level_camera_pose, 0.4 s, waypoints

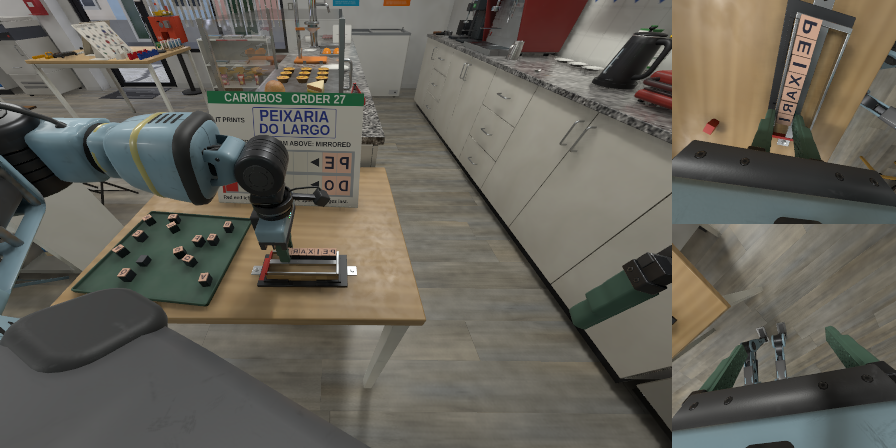R 308 226 70, 0 100 0, 91 0 -41, 110. L -108 386 301, 0 100 0, -1 0 -100, 25. Base. Camera 440, 0 71 70, 100 0 0
R577556268500600500591500459110 L473596325500600500499500400025 B500500500

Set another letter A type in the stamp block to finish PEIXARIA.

L472591325500600500501500400025
